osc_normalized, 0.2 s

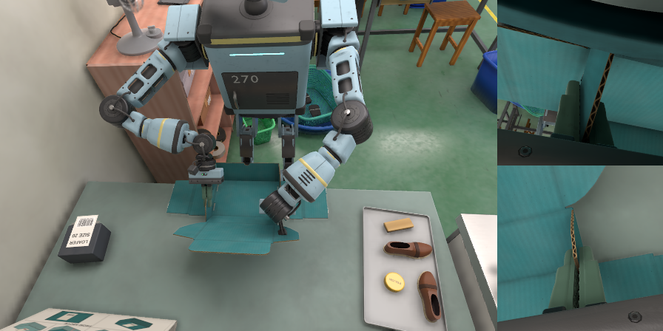R 472 -167 418, 68 3 -73, 3 -100 -1, 2. L 457 75 385, -49 0 -87, 2 -100 0, 4. Base. Camera 955 105 1280, -60 -13 -79, -10 99 -9

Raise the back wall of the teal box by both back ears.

[0.000, 0.000, 0.000, 0.000, 0.000, 0.000, 1.00, 0.000, 0.000, 0.000, 0.000, 0.000, 0.000, 0.99, 0.000, 0.000, 0.000]
